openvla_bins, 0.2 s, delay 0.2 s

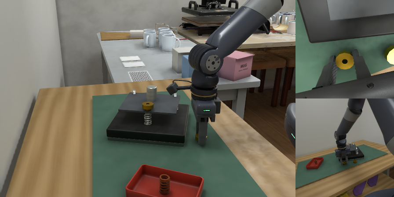R 149 107 862, 1 93 38, 0 -38 93, 31. Base. Camera 444, 0 -93 -37

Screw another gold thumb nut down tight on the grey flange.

127 110 121 126 92 113 0 128 128 128
